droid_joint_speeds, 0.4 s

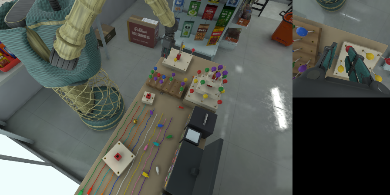R joints 143 -2 19 107 -13 -39 59, 694 -30 961, -2 3 -100, 53 85 1, 35. Torso joints 603. Base. Camera 456 -845 1704, 6 51 -86, 100 -9 2

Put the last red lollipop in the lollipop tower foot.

[0.15, 0.16, -0.17, 0.27, -0.08, 0.11, -0.13, 0.69, 0.000, 0.000, 0.000, 0.000]
